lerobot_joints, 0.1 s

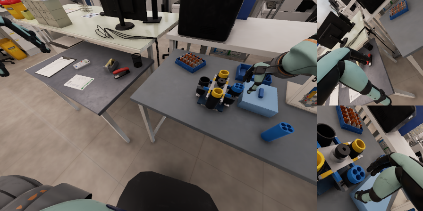R joints 104 78 -80 116 -133 81 -135, 548 -208 149, 1 -1 -100, 100 1 1, 47, tips 13 9 104, 18 69 105, 4 69 105. L joints -26 95 91 120 150 -125 78, 319 388 324, 0 0 -100, -100 0 0, 81, tips 13 10 103, 18 -89 104, 3 -90 105. Torso joints 182. Base. Camera 177 23 440, 56 20 -80, 26 -96 -5
{"right_j1.pos": 104.1, "right_j2.pos": 77.6, "right_j3.pos": -80.4, "right_j4.pos": 116.3, "right_j5.pos": -132.8, "right_j6.pos": 81.3, "right_j7.pos": -135.4, "right_grip.pos": 59, "right_thumb_x.pos": 12.9, "right_thumb_y.pos": 9.1, "right_thumb_z.pos": 104.4, "right_index_x.pos": 17.9, "right_index_y.pos": 68.9, "right_index_z.pos": 105.3, "right_middle_x.pos": 3.8, "right_middle_y.pos": 69.0, "right_middle_z.pos": 105.4, "left_j1.pos": -25.9, "left_j2.pos": 95.2, "left_j3.pos": 91.3, "left_j4.pos": 120.4, "left_j5.pos": 150.1, "left_j6.pos": -125.2, "left_j7.pos": 78.5, "left_grip.pos": 100, "left_thumb_x.pos": 12.7, "left_thumb_y.pos": 10.3, "left_thumb_z.pos": 103.3, "left_index_x.pos": 17.8, "left_index_y.pos": -89.0, "left_index_z.pos": 104.3, "left_middle_x.pos": 3.4, "left_middle_y.pos": -89.5, "left_middle_z.pos": 105.2, "t1.pos": 181.9, "forward.pos": 0.0, "left.pos": 0.0, "turn_left.pos": 0.0}

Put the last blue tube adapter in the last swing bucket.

{"right_j1.pos": 107.8, "right_j2.pos": 79.2, "right_j3.pos": -82.6, "right_j4.pos": 120.5, "right_j5.pos": -138.7, "right_j6.pos": 94.3, "right_j7.pos": -124.8, "right_grip.pos": 67, "right_thumb_x.pos": 12.8, "right_thumb_y.pos": 6.1, "right_thumb_z.pos": 104.4, "right_index_x.pos": 17.9, "right_index_y.pos": 72.9, "right_index_z.pos": 105.3, "right_middle_x.pos": 3.7, "right_middle_y.pos": 73.0, "right_middle_z.pos": 105.4, "left_j1.pos": -25.9, "left_j2.pos": 95.2, "left_j3.pos": 91.2, "left_j4.pos": 120.4, "left_j5.pos": 150.0, "left_j6.pos": -125.2, "left_j7.pos": 78.4, "left_grip.pos": 100, "left_thumb_x.pos": 12.7, "left_thumb_y.pos": 10.3, "left_thumb_z.pos": 103.3, "left_index_x.pos": 17.8, "left_index_y.pos": -89.0, "left_index_z.pos": 104.3, "left_middle_x.pos": 3.4, "left_middle_y.pos": -89.5, "left_middle_z.pos": 105.2, "t1.pos": 181.9, "forward.pos": -0.1, "left.pos": 0.2, "turn_left.pos": 0.0}
